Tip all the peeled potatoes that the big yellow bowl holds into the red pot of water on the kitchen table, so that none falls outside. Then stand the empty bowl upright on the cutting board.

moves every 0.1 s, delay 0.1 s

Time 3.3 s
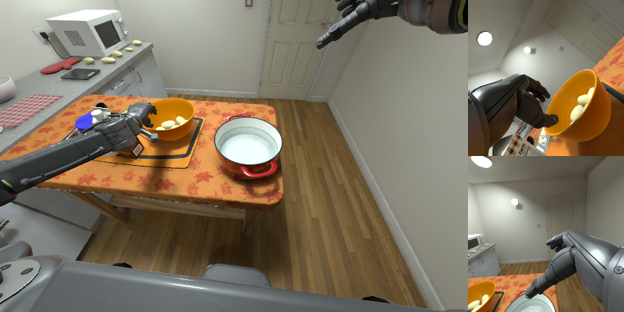C551 R536512324441557557545465582080t513490603i518589604m503590605r489590602l476588586e618523255 L424592369486580558490557419035t512484605i518437606m503437605r490437602l477435592e376564268

L498537504
L499540505
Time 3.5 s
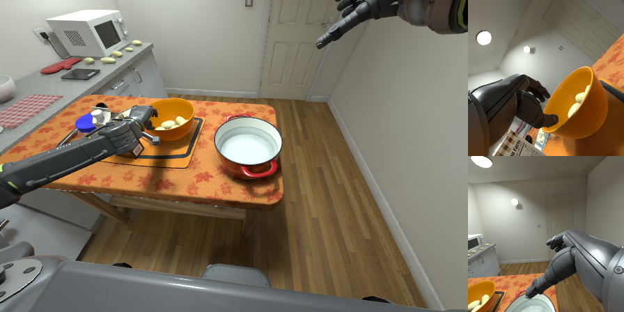C551 R536512324441557557545465582080t513490603i518589604m503590605r489590602l476588586e618523255 L423597369486580558490557419035t512484605i518437606m503437605r490437602l477435592e377566268

L499541506
L500539507t500496500i500503500m500503500r500503500l500501500
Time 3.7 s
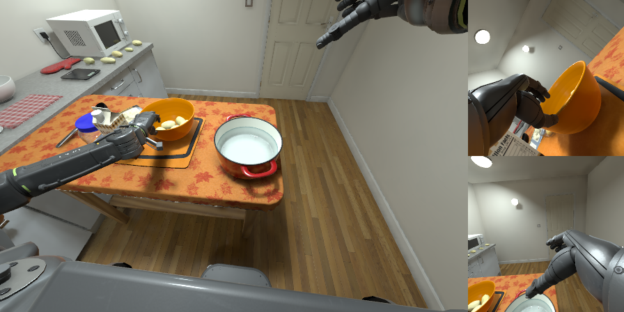C551 R536512324441557557545465582080t513490603i518589604m503590605r489590602l476588586e618523255 L423606371486580558490557419034t512484605i518437606m503437605r490437602l477435592e378569269

L500536506t500494500i500506500m500505500r500505500l500504500
L501531505t500494500r500505500
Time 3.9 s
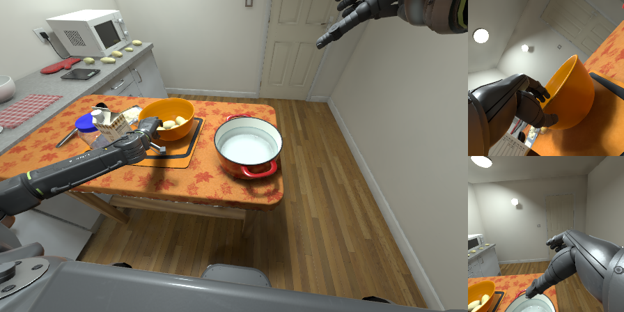C551 R536512324441557557545465582080t513490603i518589604m503590605r489590602l476588586e618522255 L423612372486580558490557419027t512480605i518441606m503441605r490440602l477438592e380573270

L500525504t500495500i500505500m500505500r500505500l500504500
L501518503t501495499i500503499m500501500l500504500
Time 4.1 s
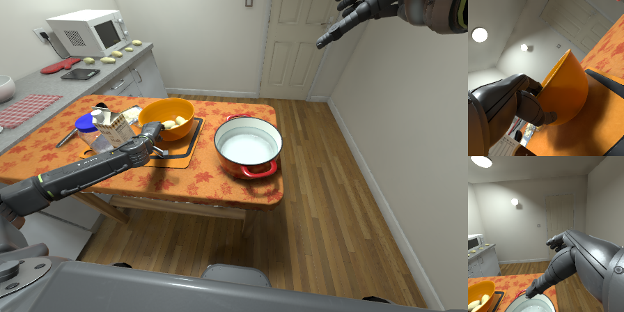C551 R536512324441557557545465582080t513490603i518589604m503590605r489590602l476588586e618522255 L423616373486580558490557419021t512477605i518444606m503443605r490443602l477440592e381575271

Lt502483494i500510497m500505498
Lt500497499i500502500m500501500r500502500l500504500
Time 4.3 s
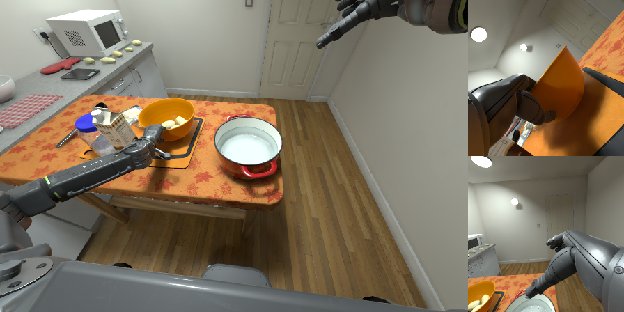C551 R536512324441557557545465582080t513490603i518589604m503590605r489590602l476588586e618523255 L423618374486580558490557419015t513472603i518446604m503444605r490444602l477441592e381577271

Lt501490497i500506499m500503499r500505500l500501500
L500501499t501487495i499508498m500504499r500505500l500502500
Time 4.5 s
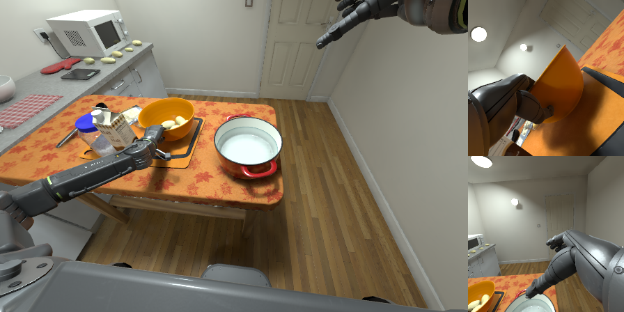C551 R536512324441557557545464582080t513490603i518589604m503590605r489590602l476588586e618523255 L423618374486580558490557419007t514467602i518450604m503446604r490447602l477443592e381577271

R500499499 Lt503474486i499515494m500508497l500503499
Lt504471481i499517492m500509497
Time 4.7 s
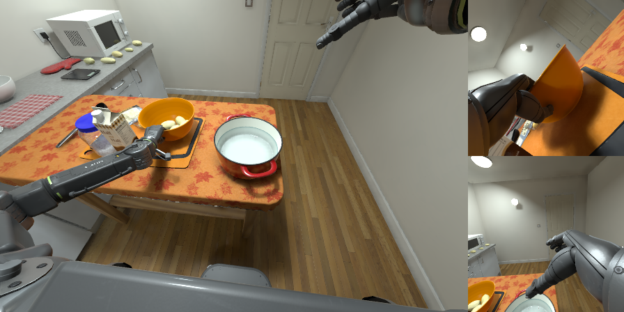C551 R536512324441557557545465582080t513490603i518589604m503590605r489590602l476588586e618523255 L423618374486580558490557418000t513464601i517453603m503451602r490449602l477444592e381577272

Li500514493l501504499
Lt505471481i499517492m500506498r500503500l500503500
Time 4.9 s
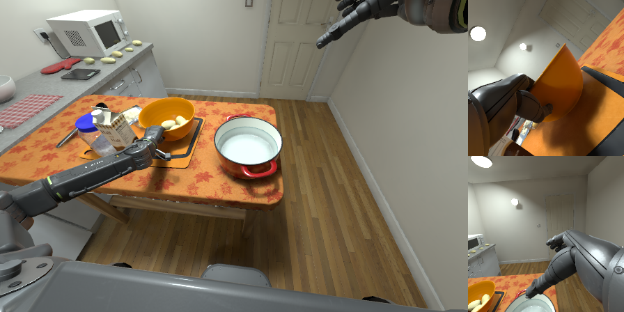C551 R536512324441557557545464582080t513490603i518589604m503590605r489590602l476588586e618523255 L423618374486581558490557418000t514463601i520454603m503453602r490449602l478445591e382577272

Lt504470480i496517492r500504500
Lt505469480i498518492m501506498r500505500
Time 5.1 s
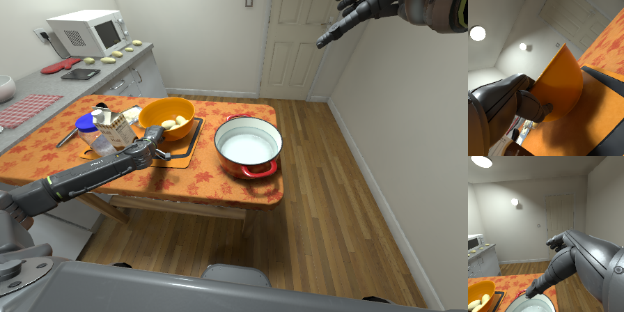C551 R536512324441557557545465582080t513490603i518589604m503590605r489590602l476588586e618522255 L423618373486581557490557418000t514463601i517454603m503454602r489451603l477445592e381577272

Lt505469479i499518491m501506498r501507497l500503500
hold
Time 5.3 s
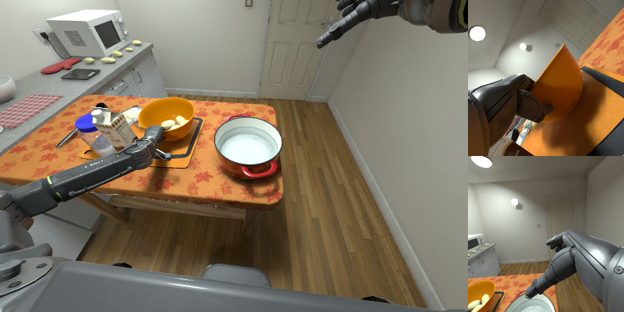C551 R536512324441557557545465582080t513490603i518589604m503590605r489590602l476588586e618522255 L423618373486581557490556418000t514464601i518454604m504454603r490452603l477446592e381577272

hold
L501492500e499495502
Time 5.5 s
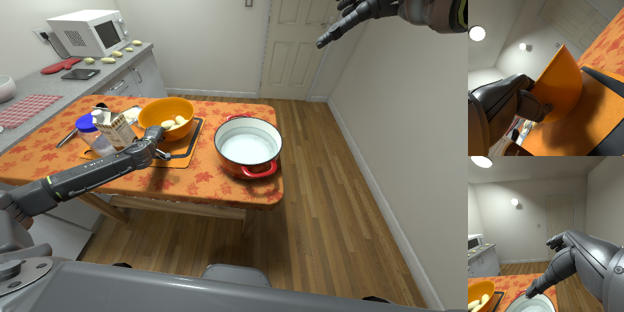C551 R536512324441557557545464582080t513490603i518589604m503590605r489590602l476588586e618522255 L423618373486581557490556418000t514464601i518454604m504454603r490452602l477447592e381577272

L501483499501501500500
L502468498502505500500
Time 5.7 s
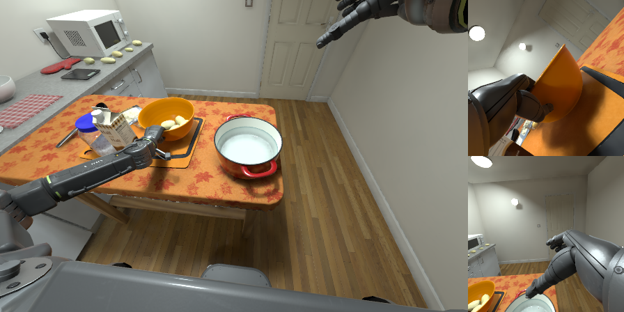C551 R536512324442558557545465582080t513490603i518589604m503590605r489590602l476588586e618522254 L424616373487581556490555417000t514465602i518455603m504455602r490453602l477446592e381575271

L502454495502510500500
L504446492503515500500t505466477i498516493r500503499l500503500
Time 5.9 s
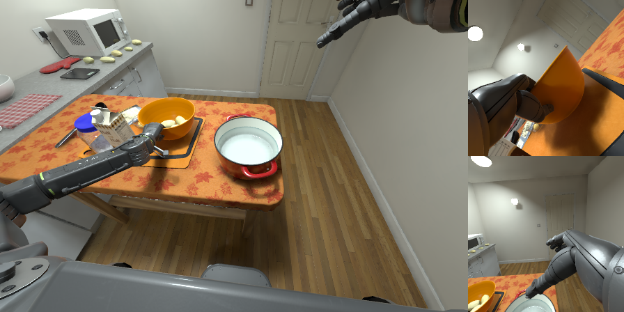C551 R536512324442558557545465582080t513490603i518589604m503590605r489590602l476588586e618522254 L424611372489582557486555418000t514465602i518455603m504455603r490453602l477446592e380571270

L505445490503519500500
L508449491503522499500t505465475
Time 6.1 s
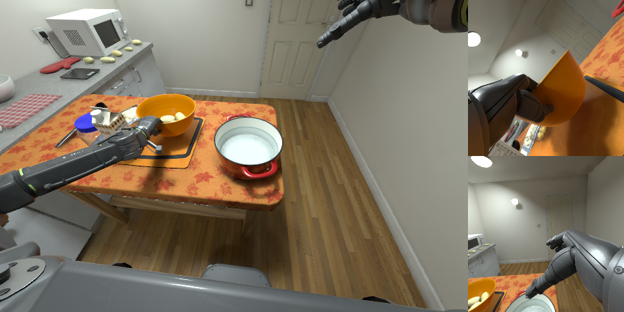C551 R536512324442557557545464582080t513490603i518589604m503590605r489590602l476588586e618522254 L425603372494582557478555419000t514466602i517456604m504456602r490454602l477446592e377566268

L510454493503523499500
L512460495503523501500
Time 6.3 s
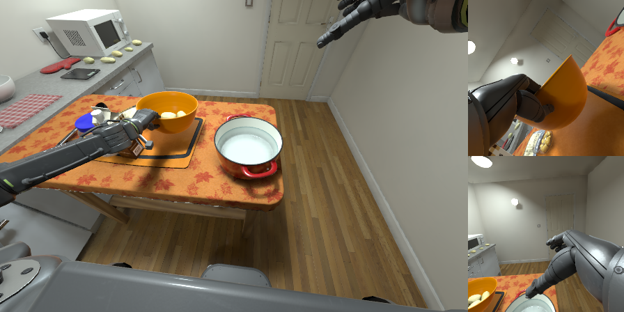C551 R536512324442557557545464582080t513490603i518589604m503590605r489590602l476588586e618522254 L426595370502582557467555423000t515466602i517455604m504456602r490454602l477446592e376561266

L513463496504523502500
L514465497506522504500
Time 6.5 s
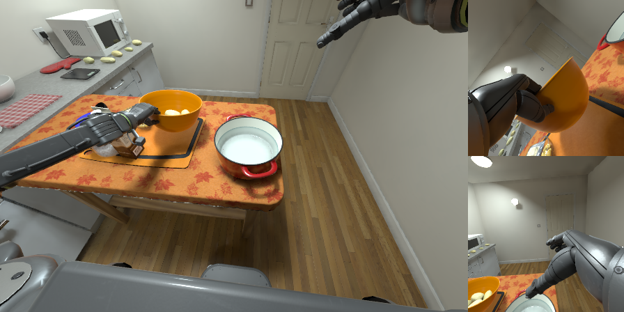C551 R536512324442558557545465582080t513490603i518589604m503590605r489590602l476588586e618522254 L429590369508582556456554428000t515466602i517455604m504456603r490454602l477446592e375558265

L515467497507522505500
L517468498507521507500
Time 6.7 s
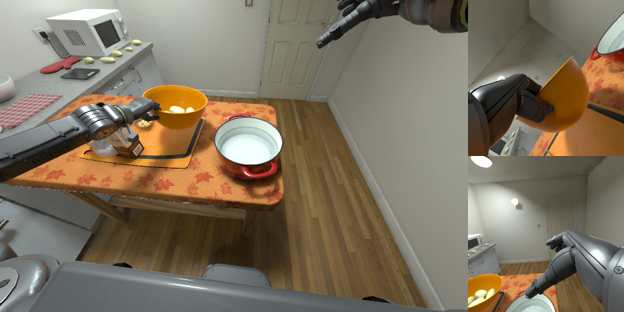C551 R536512324442557557545465582080t513490603i518589604m503590605r489590602l476588586e618522254 L432584369514581556443553437000t515466602i517455604m504456603r490454602l477446592e375556265

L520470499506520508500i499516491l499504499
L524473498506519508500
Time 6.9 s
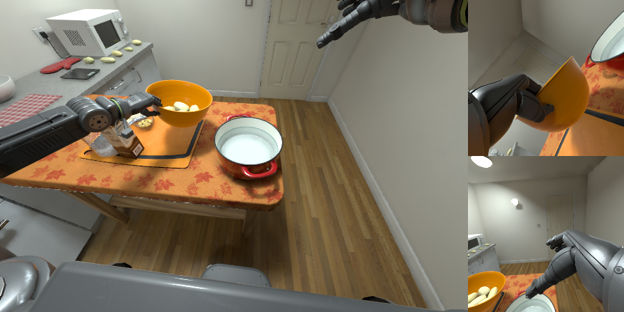C551 R536512324442557557545464582080t513490603i518589604m503590605r489590602l476588586e618522254 L434581369515581556436551443000t515466602i517455604m504456603r490454602l477446592e376555267

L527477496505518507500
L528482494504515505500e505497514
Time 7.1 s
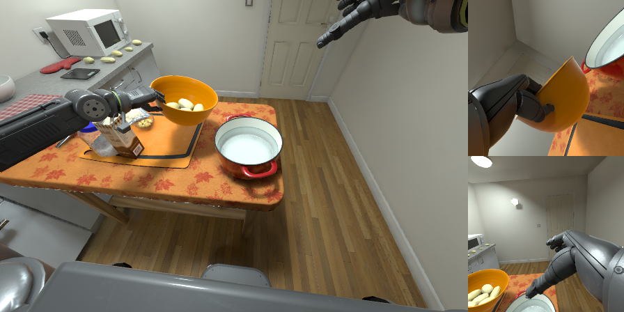C551 R536512324442558557545465582080t513490603i518589604m503590605r489590602l476588586e618522254 L438577369517581556427549451000t515466602i518455603m504456603r490454602l477446592e377555270

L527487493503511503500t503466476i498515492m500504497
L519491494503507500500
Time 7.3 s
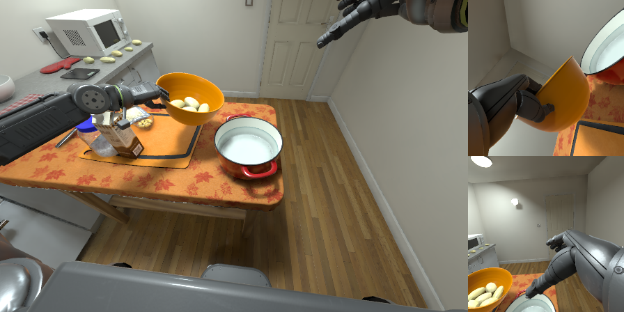C551 R536512324442557557545465582080t513490603i518589604m503590605r489590602l476588586e618522254 L444575368519582555422546458000t515466602i519455603m504455603r490454602l477446592e377554272

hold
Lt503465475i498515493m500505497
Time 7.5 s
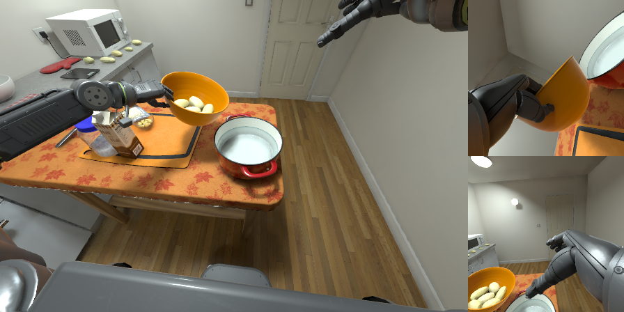C551 R536512324441557557545465582080t513490603i518589604m503590605r489590602l476588586e618522254 L445575368520581554421546460000t515466602i519455603m504455602r490453602l478445592e378554273

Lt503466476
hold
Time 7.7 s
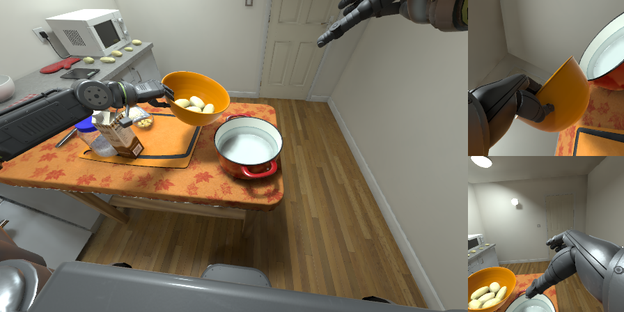C551 R536512324442557557545465582080t513490603i518589604m503590605r489590602l476588586e618522254 L445575368520581555421546460000t515466602i517455603m503455602r490454602l477446592e378554273

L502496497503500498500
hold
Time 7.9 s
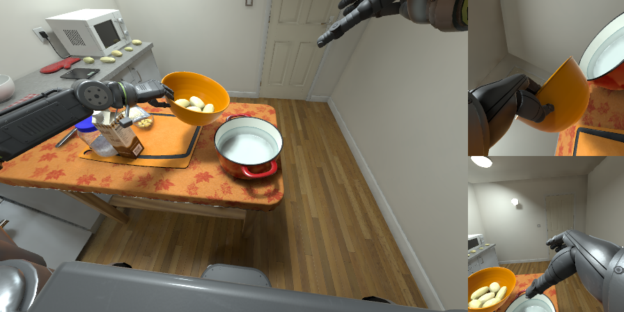C551 R536512324442557557545465582080t513490603i518589604m503590605r489590602l476588586e618522254 L445575368520581555421547460000t515466602i517455603m503455602r490454602l477446592e378554273

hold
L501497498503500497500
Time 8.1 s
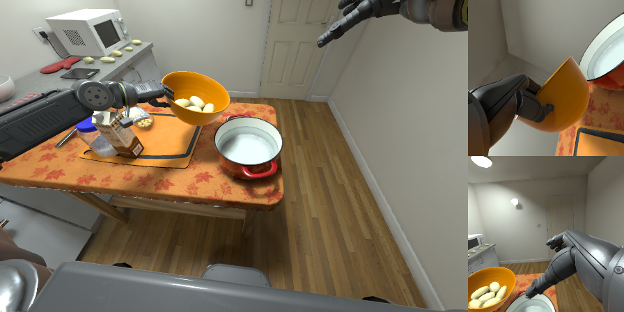C551 R536512324441557557545465582080t513490603i518589604m503590605r489590602l476588586e618522254 L445575368520581555421547460000t515466602i517455603m503455602r490454602l477446592e378554273

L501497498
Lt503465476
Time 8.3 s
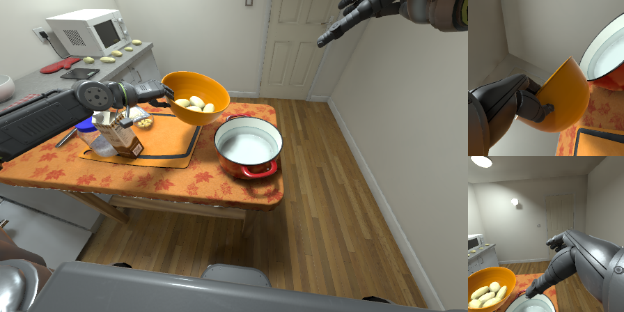C551 R536512324441557557545465582080t513490603i518589604m503590605r489590602l476588586e618522254 L445575368521581555421548460000t515466602i517455603m503455602r490454602l477446592e378554273

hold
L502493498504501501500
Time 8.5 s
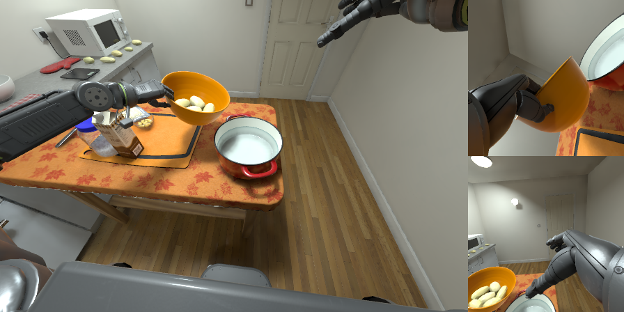C551 R536512324442557557545465582080t513490603i518589604m503590605r489590602l476588586e618522254 L445575368521581555422548460000t515466602i516455603m503455602r490454602l477446592e378554273

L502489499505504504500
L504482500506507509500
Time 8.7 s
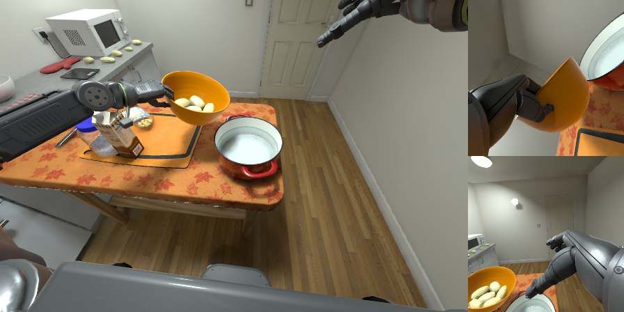C551 R536512324442557557545465582080t513490603i518589604m503590605r489590602l476588586e618522254 L445573368519580556419545463000t514465602i516455603m503455602r490454602l477446592e378554273

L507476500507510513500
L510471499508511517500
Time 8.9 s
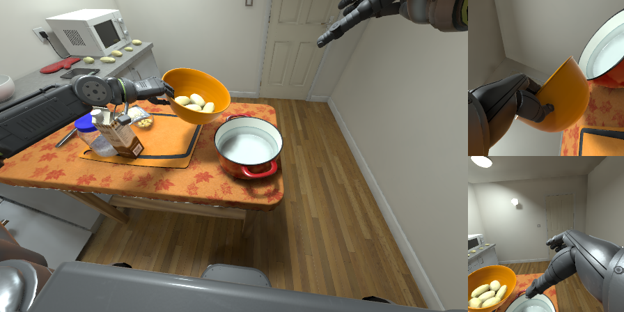C551 R536512324442557557545465582080t513490603i518589604m503590605r489590602l476588586e618522254 L446571369517580557415541468000t515466602i516455603m503455602r490453602l477446592e379553275

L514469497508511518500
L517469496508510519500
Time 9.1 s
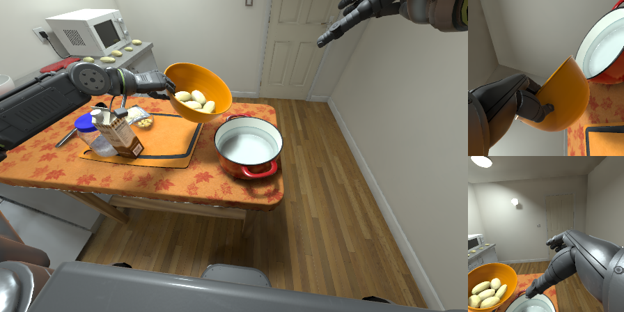C551 R536512324442558557545465582080t513490603i518589604m503590605r489590602l476588586e618522254 L448565369510580559407529477000t515465602i516455603m503455603r490453602l476445592e381552278

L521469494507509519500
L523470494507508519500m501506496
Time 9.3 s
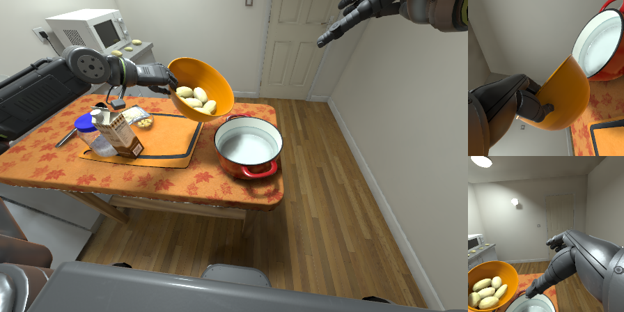C551 R536512324442557557545465582080t513490603i518589604m503590605r489590602l476588586e618522254 L451560368503579562403518483000t515465602i516455603m503455603r490453602l476445592e383550282

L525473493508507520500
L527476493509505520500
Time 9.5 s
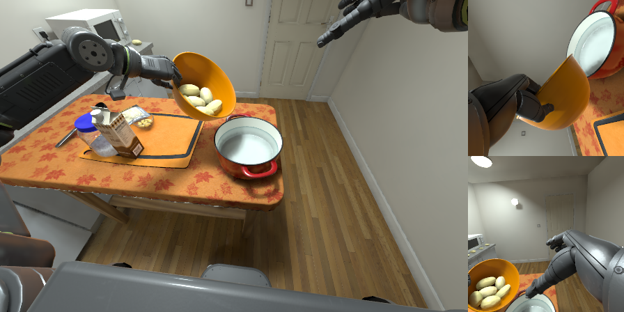C551 R536512324442557557545465582080t513490603i518589604m503590605r489590602l476588586e618522254 L454557368498577563401509486000t515465602i516455603m504454603r490452602l476444592e386547285

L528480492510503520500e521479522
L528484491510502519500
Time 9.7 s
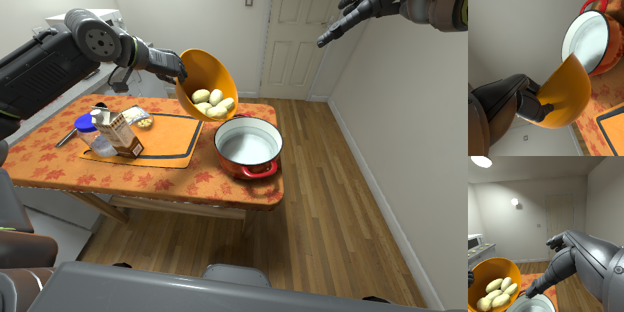C551 R536512324442557557545465582080t513490603i518589604m503590605r489590602l476588586e618522254 L460554367488572568401493489000t514465602i517455604m504454603r490451603l476443592e389544289

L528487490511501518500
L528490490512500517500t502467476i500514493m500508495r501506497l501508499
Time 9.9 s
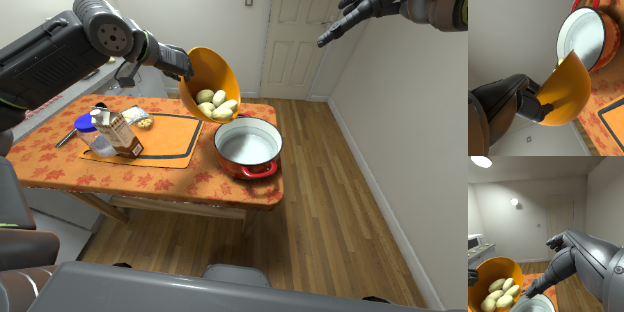C551 R536512324442557557545465582080t513490603i518589604m503590605r489590602l476588586e618522254 L464552366480567572402482489000t514464602i517455604m505454603r490451603l476442592e392540292

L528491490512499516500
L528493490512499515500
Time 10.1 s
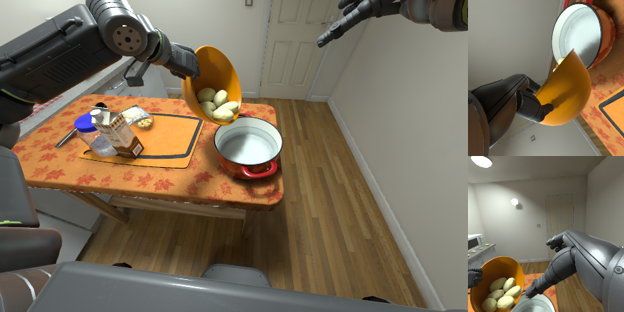C551 R536512324442557557545465582080t513490603i518589604m503590605r489590602l476588586e618522254 L467551365474561575404475488000t514464602i517455604m505454603r490450603l477442592e396538295

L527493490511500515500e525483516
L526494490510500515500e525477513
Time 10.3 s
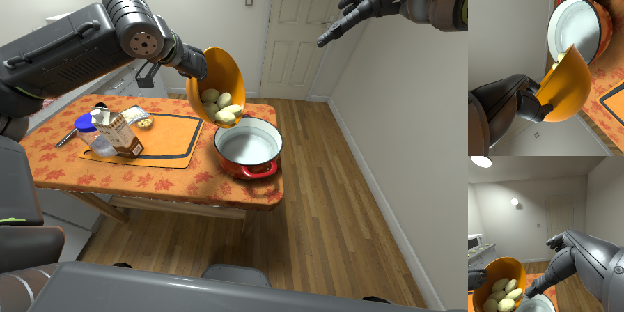C551 R536512324442557557545465582080t513490603i518589604m503590605r489590602l476588586e618522254 L473550363467552579408464485000t513464602i518455603m505453603r490449603l477442592e399536298

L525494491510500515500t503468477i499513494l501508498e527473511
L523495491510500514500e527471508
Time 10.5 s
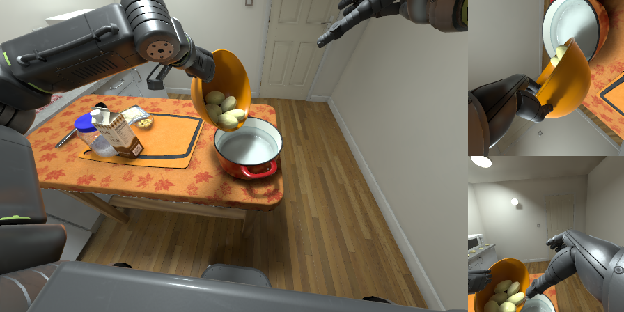C551 R536512324442557557545465582080t513490603i518589604m503590605r489590602l476588586e618522254 L476550363463547581411458484000t513464602i518456603m505453603r490448603l477442592e404531300

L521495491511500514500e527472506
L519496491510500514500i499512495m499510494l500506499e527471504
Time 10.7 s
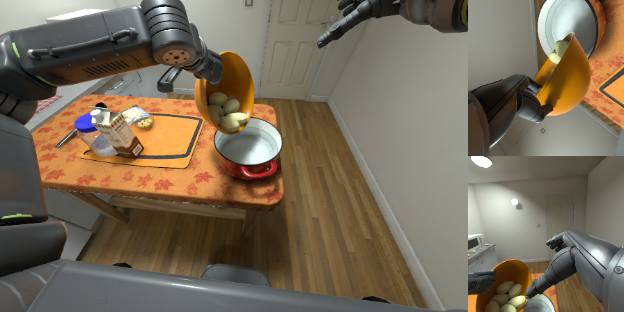C551 R536512324441557557545465582080t513490603i518589604m503590605r489590602l476588586e618522254 L480549361459536583416449481000t513464602i518456603m505453603r490448603l478442592e408526301

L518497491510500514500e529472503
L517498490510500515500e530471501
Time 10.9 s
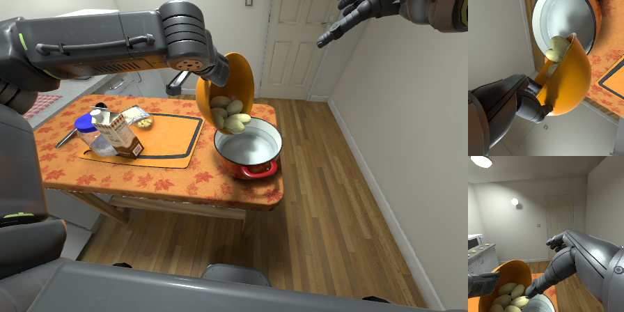C551 R536512324441557557545465582080t513490603i518589604m503590605r489590602l476588586e618522254 L483548360455528585421442478000t513464601i519456604m504453603r490448603l478441592e413521301

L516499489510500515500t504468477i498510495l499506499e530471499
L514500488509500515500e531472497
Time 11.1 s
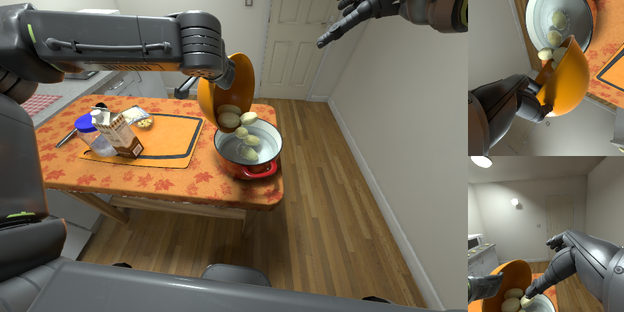C551 R536512324441557557545465582080t513490603i518589604m503590605r489590602l476588586e618522254 L485548359454521586426438475000t513464601i519455604m504453603r490448603l477443592e417516301

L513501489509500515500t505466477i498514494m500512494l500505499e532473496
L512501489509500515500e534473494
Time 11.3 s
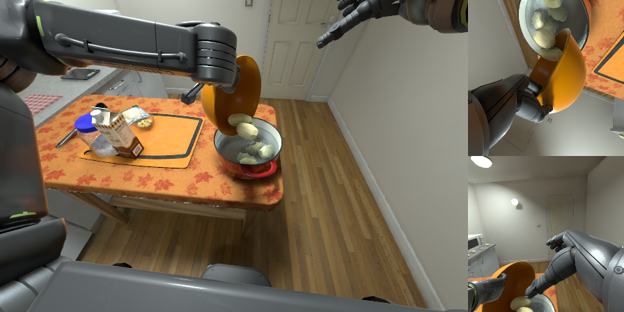C551 R536512324441557557545465582080t513490603i518589604m503590605r489590602l476588586e617522254 L488548357452510587433431471000t513464602i516455604m504453603r490449603l476445591e422511301

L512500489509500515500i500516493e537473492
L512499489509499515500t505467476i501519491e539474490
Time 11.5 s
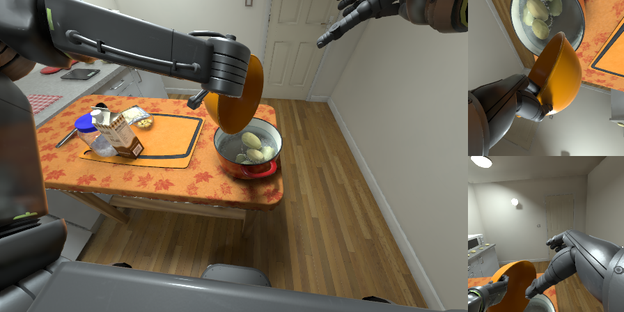C551 R536512324441557557545465582080t513490603i518589604m503590605r489590602l476588586e618522254 L490548356452503587438428468000t513463602i515453605m504453603r490451602l477447591e429506299

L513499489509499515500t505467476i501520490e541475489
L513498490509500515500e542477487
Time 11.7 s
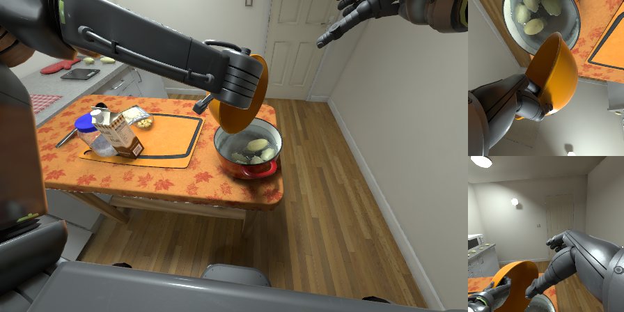C551 R536512324441557557545465582080t513490603i518589604m503590605r489590602l476588586e617522254 L493548354451492587447424463000t513463602i518454605m504453603r490451602l477448591e435502297

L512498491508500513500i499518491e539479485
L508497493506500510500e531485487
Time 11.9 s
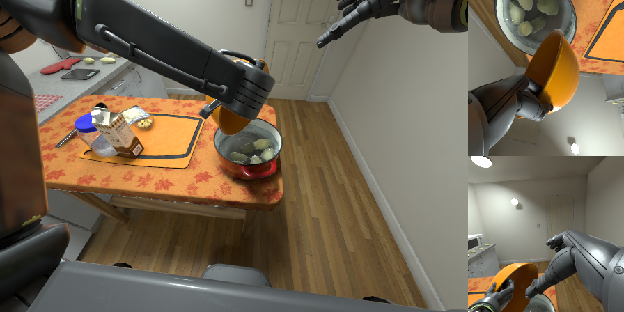C551 R536512324441557557545465582080t513490603i518589604m503590605r489590602l476588586e617522254 L495547353453484587453422459000t514464602i519454605m504454603r490451602l477448591e442498295

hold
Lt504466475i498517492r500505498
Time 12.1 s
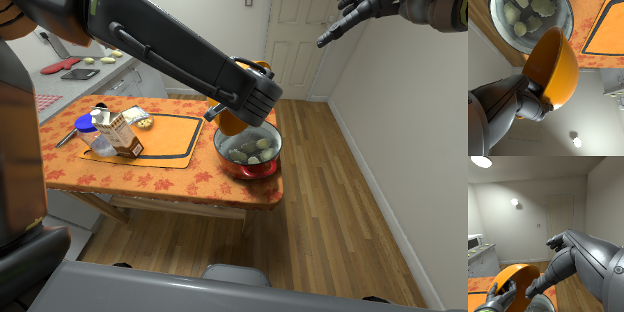C551 R536512324441557557545465582080t513490603i518589604m503590605r489590602l476588586e617522255 L495547352453481586455421458000t514464602i519454605m504454603r490451602l477448591e446496293

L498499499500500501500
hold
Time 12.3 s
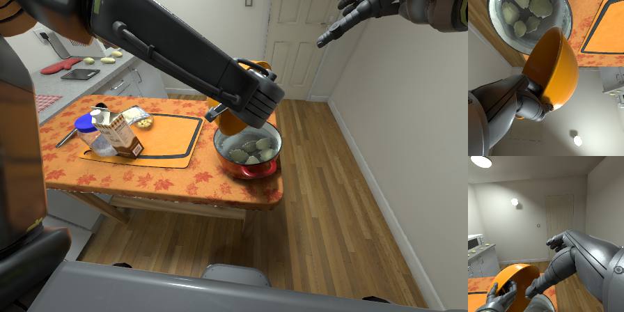C551 R536512324441557557545465582080t513490603i518589604m503590605r489590602l476588586e617522255 L495547352453481586456421458000t513463602i516454605m504454603r490451602l477448591e446495293

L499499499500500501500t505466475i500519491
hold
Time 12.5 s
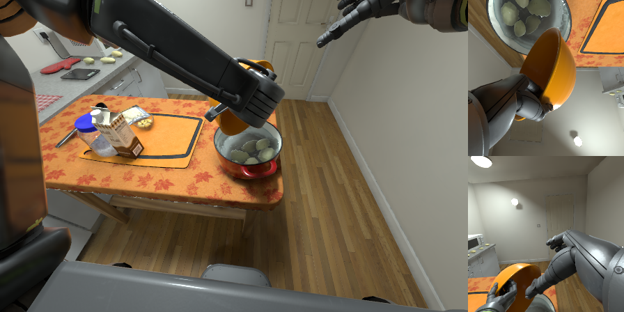C551 R536512324441557557545465582080t513490603i518589604m503590605r489590602l476588586e617522254 L496547352453481586456420459000t513464602i517454605m504454603r490452602l477448591e447495293

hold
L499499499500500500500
